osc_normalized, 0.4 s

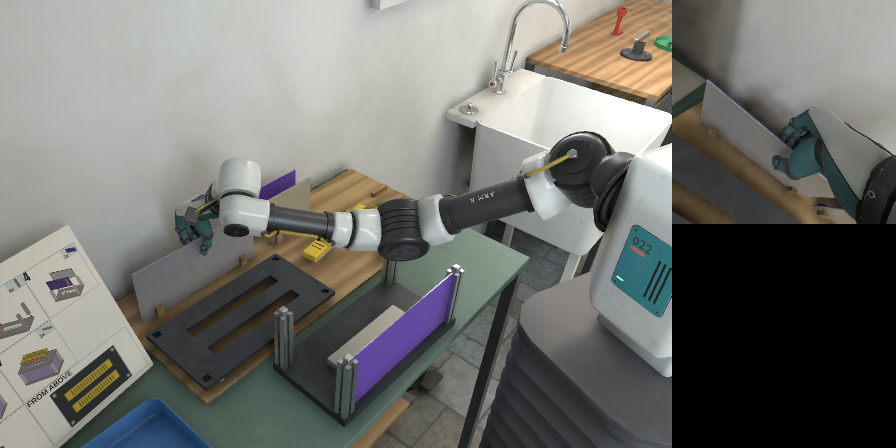R 543 -618 984, 3 -5 -100, 47 -88 6, 21, tips 15 29 125, 21 65 126, 4 64 125, -13 65 122, -27 67 109. Base. Camera 757 325 1742, -40 -70 -60, -88 47 4

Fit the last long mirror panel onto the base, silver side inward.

[0.001, -0.001, -0.021, 0.000, 0.000, 0.000, 0.71, 0.000, 0.037, 0.000, 0.000, -0.043, 0.000, 0.000, -0.032, 0.000, -0.002, -0.033, 0.000, 0.004, -0.029, -0.005, 0.000, 0.000, 0.000]
